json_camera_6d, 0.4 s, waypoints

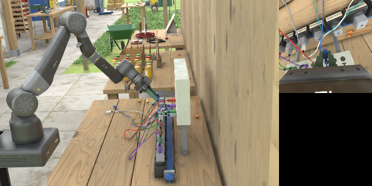R 88 23 1887, 72 70 3, 33 -38 86, 15. Base. Camera 794, -7 -95 -31
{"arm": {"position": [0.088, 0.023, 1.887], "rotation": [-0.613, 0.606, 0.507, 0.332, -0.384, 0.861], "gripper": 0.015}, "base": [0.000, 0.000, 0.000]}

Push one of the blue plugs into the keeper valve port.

{"arm": {"position": [0.104, 0.050, 1.870], "rotation": [-0.519, 0.755, 0.400, 0.244, -0.317, 0.916], "gripper": 0.000}, "base": [0.000, 0.000, 0.000]}
